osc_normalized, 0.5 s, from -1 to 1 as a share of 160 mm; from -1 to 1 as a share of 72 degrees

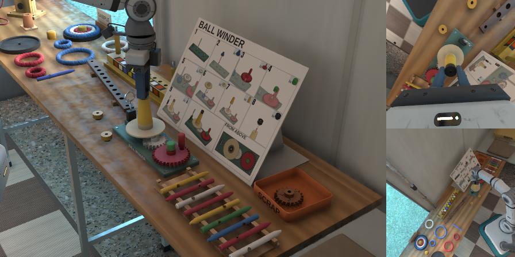R 568 43 151, -1 1 -100, 35 93 0, 29. Base. Camera 536 -1147 745, 11 85 -51, 99 -13 0

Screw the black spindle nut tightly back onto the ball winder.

[0.001, 0.006, 0.000, -0.011, 0.007, -0.684, 0.62, 0.000, 0.000, 0.000]
